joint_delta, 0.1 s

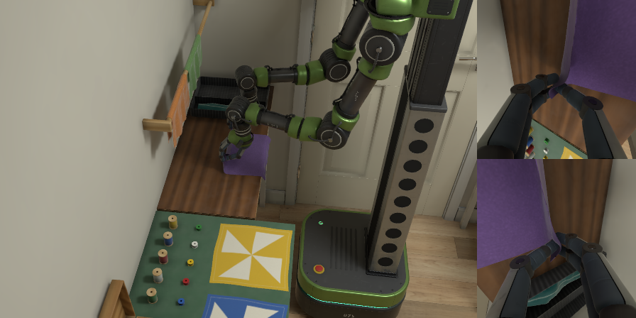R joints -18 11 83 3 -103 18, 560 -84 69, 49 0 -87, 87 0 49, 0, tips 0 -4 146, 12 5 147, -12 5 148. L joints -14 9 84 3 -104 15, 559 112 69, 49 0 -87, -87 0 -49, 0, tips 0 4 146, 12 -5 148, -12 -5 148. Torso joints 717. Base. Camera 297 1669 1506, 10 -73 -68, -99 -14 0

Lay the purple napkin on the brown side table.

R490457541494528509501t500515492i500488494m500486493 L490457540493530509500t500485492i500513494m500513494 B500500500
